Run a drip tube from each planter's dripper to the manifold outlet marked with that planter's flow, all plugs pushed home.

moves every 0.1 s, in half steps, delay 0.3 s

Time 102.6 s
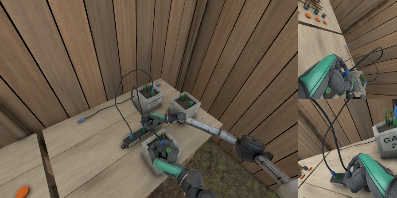C544 R498660356428541444439500579000t518540606i519557608m506545563r490543556l478542551e619639319 L519616314500512599593463505002t518466606i519442606m507454562r490457555l478458550e486642221

L520540518486496513500e533526518
L521540516483498514500
L520536513486498513500
L515528510489498512500
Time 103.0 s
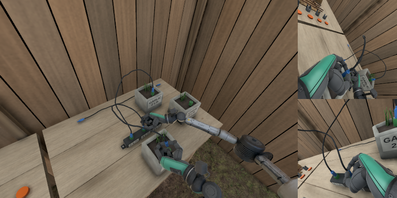C544 R498660356428541444439500579000t518540606i519557608m506545563r490543556l478542551e619639319 L524625318496520598595472510003t518466606i520442607m507454562r490457555l478458550e495650226

L508516507492498507500
hold
hold
hold
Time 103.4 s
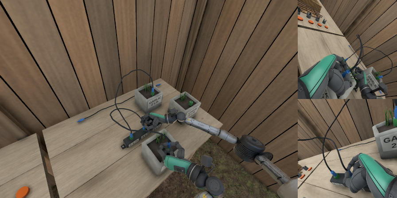C544 R498660356428541444439500579000t518540606i519557608m506545563r490543556l478542551e619639319 L527632320492528596597481514003t518466606i520442607m507454562r490457555l478458550e498650228

hold
hold
hold
hold
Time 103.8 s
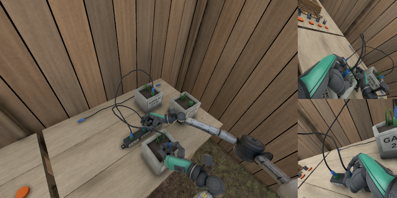C544 R498660356428541444439500579000t518540606i519557608m506545563r490543556l478542551e619639319 L527632320492529595597481514003t518466606i520442607m507454562r490457555l478458550e498650228

hold
hold
hold
L500506500
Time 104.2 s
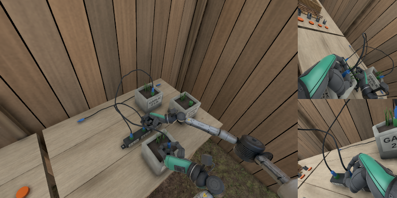C544 R498660356428541444439500579000t518540606i519557608m506545563r490543556l478542551e619639319 L527632320492529595597481514003t518466606i520442607m507454562r490457555l478458550e498650228

L498512499
L498514499
L500512500
L502510501
L502510501499500502500
L504506497488502509500
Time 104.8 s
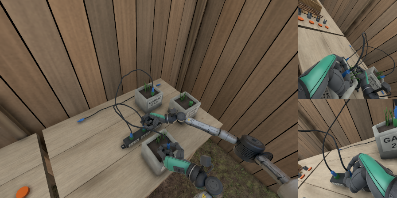C544 R498660356428541444439500579000t518540606i519557608m506545563r490543556l478542551e619639319 L526634320492529595597481514003t518466606i520442607m507454562r490457555l478458550e498651227

L506504497474502518500t501491496e497476514
L509504496471502520500t501489494i501510494
L508506498473502520500t501487493i501512493
L507512499484502512500t501485492i502514492
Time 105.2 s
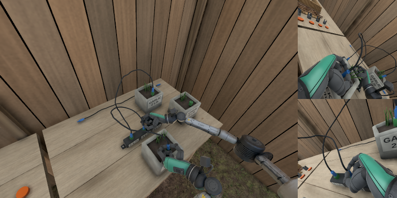C544 R498660356428541444439500579000t518540606i519557608m506545563r490543556l478542551e619639319 L527636319491534594598486514003t519466606i520442607m507454562r490457555l478458550e497649228

L504514500t501483491i502515490
L503518499t501482490i502517488
L503518499t501482490i504519487
L504518500
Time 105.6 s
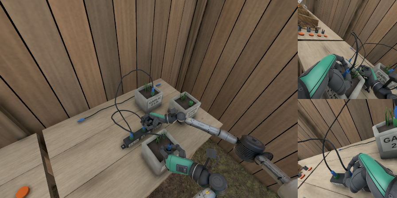C544 R498660356428541444439500579000t518540606i519557608m506545563r490543556l478542551e619639319 L527637319488546588599500514001t519464605i518442607m507454562r490457555l478458550e498647230

Lt500483491
hold
hold
hold
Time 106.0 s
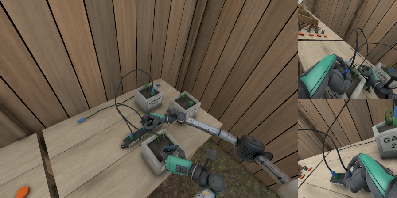C544 R498660356428541444439500579000t518540606i518557608m506545563r490543556l478542551e619639318 L527638318488546588599500514001t521464604i519442607m507454562r490457555l478458550e498647230

hold
hold
L504516502t500479489i505522483
L505518503t500478488i505523482
L506524501t501477485i505523483
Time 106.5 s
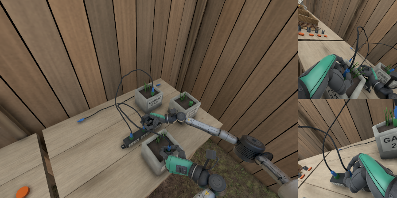C544 R498660356428541444439500579000t518540606i518557608m506545563r490543556l478542551e619639319 L527638318488546588599500514001t521464604i519442607m507454562r490457555l478458550e498647230

L506528501
L506532501t500478486
L506532501
L504532500
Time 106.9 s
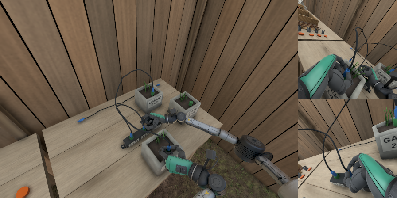C544 R498660356428541444439500579000t518540606i518557608m506545563r490543556l478542551e619639318 L528638319488545588599500514000t522462603i519441607m507454562r490457555l478458550e498648230

L504520500
L504512497e497498501
L505502496498500499500
L505500496
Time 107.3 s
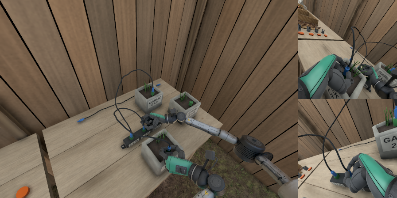C544 R498660356428541444439500579000t518540606i518557608m506545563r490543556l478542551e619639319 L528640319488546588599500514000t523461603i519442607m507454562r490457555l478458550e498648230

hold
L503502495
hold
hold
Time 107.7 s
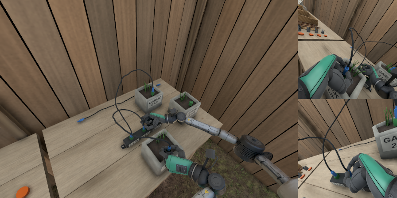C544 R498660356428541444439500579000t518540606i519557608m506545563r490543556l478542551e619639319 L528640319488547587599500514000t522460603i518442607m507454562r490457555l478458550e498647231

hold
hold
hold
hold
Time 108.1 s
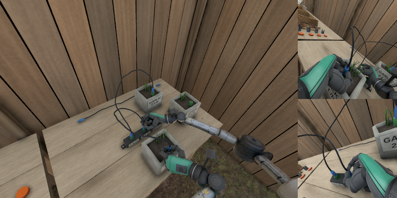C544 R498660356428541444439500579000t518540606i519557608m506545563r490543556l478542551e619639319 L528640319488547588599500514000t522460603i518442607m507454562r490457555l478458550e498647230

hold
hold
L501502498
L500502500t500485491i504518488
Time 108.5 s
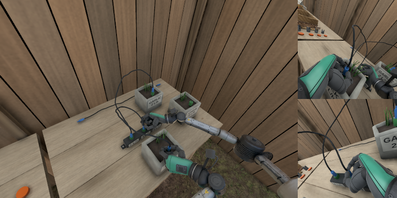C544 R498660356428541444439500579000t518540606i519557608m506545563r490543556l478542551e619639319 L528640319488547588599500514000t522460603i518442607m507454562r490457555l478458550e498647230

Lt500495498i501507497
L500500500t500501500i500500501
L500498500t500501500i500499500
L500494500t500501500i500499499
L501486498509500500500t500501500i500498499
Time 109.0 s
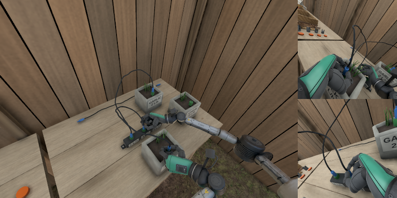C544 R498660356428541444439500579000t518540606i518557608m506545563r490543556l478542551e619639319 L528640319488547588599500514000t522463604i518441608m507454562r490457555l478458550e498647231

L501478498517500502500t500501500
L501476498519500503500
L499476497517500502500
L501484498
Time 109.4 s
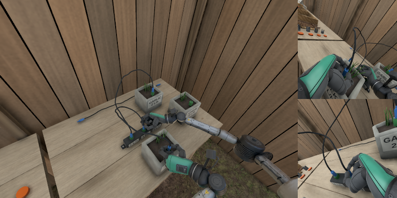C544 R498660356428541444439500579000t518540606i518557608m506545563r490543556l478542551e619639319 L528637319488541590599500514003t522464604i518438608m507454562r490457555l478458550e498647230

Lt499501501m500501504r500501502l500500502
Lt497502502m500502507r500502506l500501503
Lt497503502m500502507r500501504l501502506
Lt497503501m500501507r500501507l501501503
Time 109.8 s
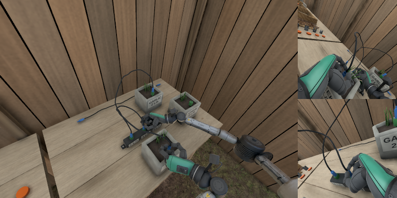C544 R498660356428541444439500579000t518540606i518557608m506545563r490543556l478542551e619639319 L528633319487534593599500514003t522465604i518438608m507455563r490457556l478458551e497647230

Lt498502501l501502503
L501502503m500500503r500501504l501502503
hold
Lr500500501l500500502
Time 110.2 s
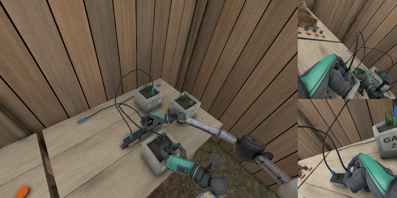C544 R498660356428541444439500579000t518540606i518557608m506545563r490543556l478542551e619639319 L528633319487534593599500514006t518468606i518438608m507457573r490459564l479460556e497647230

hold
hold
Ll500499501
hold
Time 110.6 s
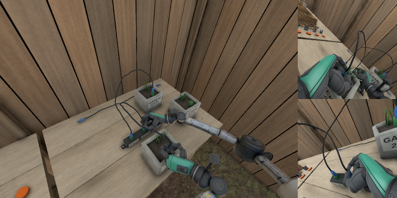C544 R498660356428541444439500579000t518540606i518557608m506545563r490543556l478542551e619639319 L528633319487534593599500514006t518468606i518438608m507457574r490460566l479462559e497647230

hold
L500500491
L501498482t500497500i500502500
L501498487t500495500i500505500
hold
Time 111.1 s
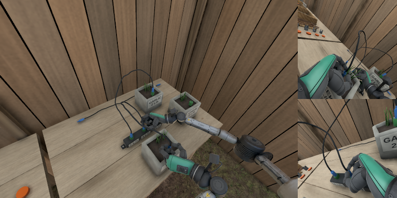C544 R498660356428541444439500579000t518540606i519557608m506545563r490543556l478542551e619639319 L528633319487534593599500514006t518468606i518438608m507457574r490460566l478461560e497647229

L500500500i501505500
Li501505500
Lt500501500i500499500
Lt500498497i500504497r500500499l501500499
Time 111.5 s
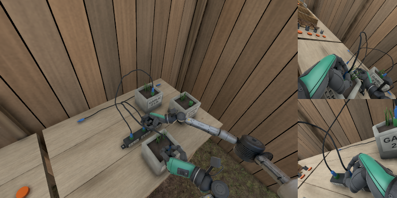C544 R498660356428541444439500579000t518540606i519557608m506545563r490543556l478542551e619639319 L528633317487534593599500514000t518463606i518443608m507457574r490460566l478461560e496648229

Lt501492494i502509494m500500497r500500497l501500497
Lt501491495i502511495
Lt501494497i501506497m500500497r500500497l501500497
Lt500496499i500503499m500500497r500500497l501500498
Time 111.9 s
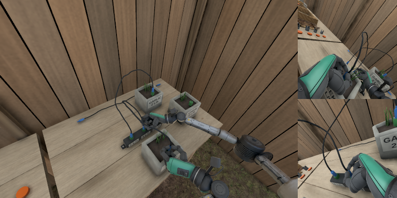C544 R498660356428541444439500579000t518540606i519557608m506545563r490543556l478542551e619639319 L528633317487534593599500514000t518463605i519445607m507457573r490460565l479461559e496648229

L501502503t499501503i499499503m500500504r500500503l500500503
L500506504t499498503e498496499
L499510506t500497502i500500502e498498499
L498514508500500500500t500498500i500500501e499502497
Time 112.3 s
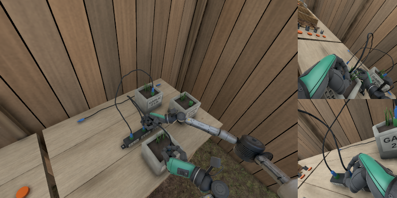C544 R498660356428541444439500579000t518540606i518557608m506545563r490543556l478542551e619639319 L528633317487534593599500514000t518461605i519449606m507457570r490460562l479461557e496648229

L498518508t500495496i501506496m500499499r500500499l500500499
L498522508t500489492i502512492m500500497r500500497l500500497
Lt500484490i503515490m500500497
Lm500500497r500500497l501499497
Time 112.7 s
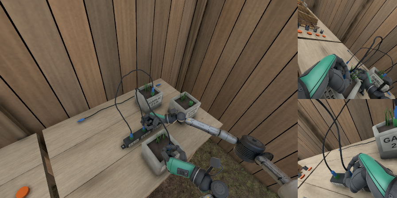C544 R498660356428541444439500579000t518540606i518557608m506545563r490543556l478542551e618639318 L528634317487533593599500514000t520460605i519449607m507457574r490460565l479461559e496647228

Lm500500497r500500497
Lm500500497l501499498
Lm500500497r500500497l500500498
Lm500500497l500500498
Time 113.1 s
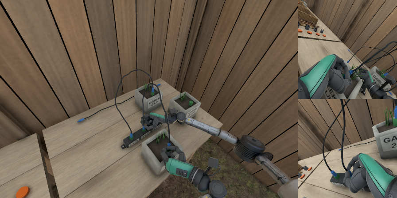C544 R498660356428541444439500579000t518540606i518557608m506545563r490543556l478542551e619639319 L528636318487534593599500514000t519459605i520449606m507457569r490460561l479460555e496648228

Lm500500497r500499497l500500498
Lm500500497l500499498
hold
Lm500499498r500499499l500499499
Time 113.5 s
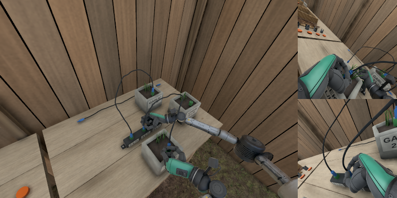C544 R498660356428541444439500579000t518540606i518557608m506545563r490543556l478542551e619639319 L528636318487534593599500514000t519459605i520449606m507457565r490459558l479460553e496648228

hold
Lm500499499r499499499
Lr499499499
hold
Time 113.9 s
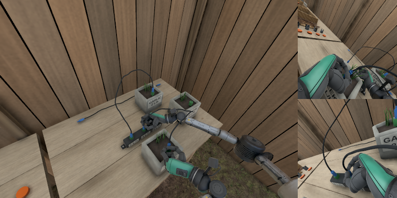C544 R498660356428541444439500579000t518540606i518557608m506545563r490543556l478542551e619639319 L528636318487534593599500514000t519459605i520449606m507456563r490458557l478458551e496648228

hold
hold
Lr500499500
hold
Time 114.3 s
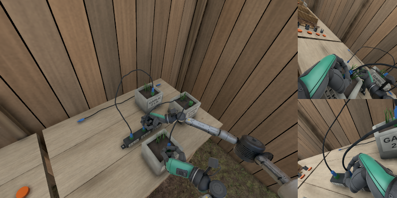C544 R498660356428541444439500579000t518540606i518557608m506545563r490543556l478542551e619639319 L528636318487534593599500514000t519459605i520449606m507455563r490458556l478458551e496648228

hold
hold
hold
hold
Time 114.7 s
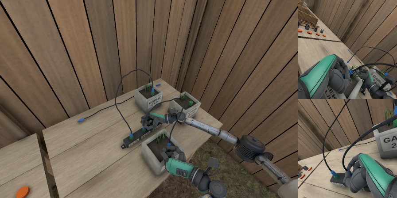C544 R498660356428541444439500579000t518540606i518557608m506545563r490543556l478542551e619639319 L528636318487534593599500514000t519459605i520449606m507455563r490457556l478458551e496648228

hold
hold
hold
Lt501488492i502511493m500500501r500500501l500500501
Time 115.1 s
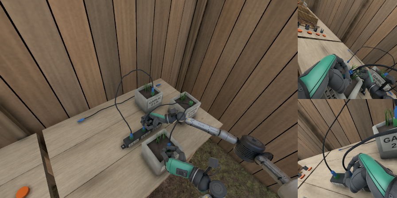C544 R498660356428541444439500579000t518540606i518557608m506545563r490543556l478542551e619639319 L528636318487534593599500514000t519459605i520449606m507455563r490457556l478458551e496648228

L502502505t500498497i500500498m500501506r500502504l501501504
Lt499508501i498490501m499501509r500502507l501502506
Lt499511502i498487502m499501508r500501504l501502506
Li498489503m500500505r500500502
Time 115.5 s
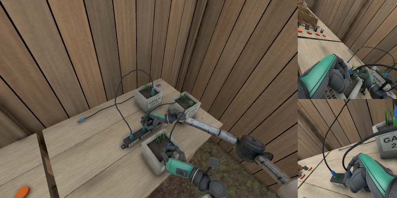C544 R498660356428541444439500579000t518540606i518557608m506545563r490543556l478542551e619639319 L528636318487534593599500514000t519460604i520448605m507456567r490458559l478459554e496648228

Li499493502r500500502l500500502
Li500498500m500500502
Lr500500502l500500501
Li500501500
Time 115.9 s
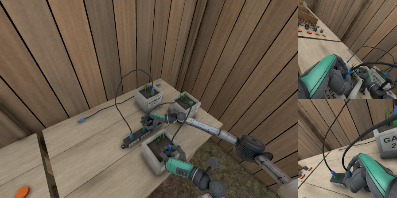C544 R498660356428541444439500579000t518540606i518557608m506545563r490543556l478542551e619639319 L528637318487534593599500514009t518470607i518435608m507457573r490459564l479461559e496648228

Li500501500r500501501
L502500501r500501501
L504500502
hold
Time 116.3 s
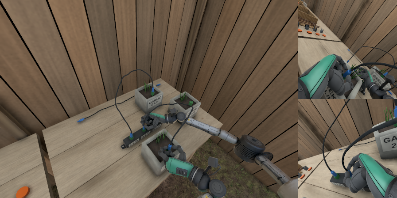C544 R498660356428541444439500579000t518540606i518557608m506545563r490543556l478542551e619639319 L528637318487534593599500514009t518470607i518436608m506457574r490459565l478461560e496648228

hold
hold
hold
hold
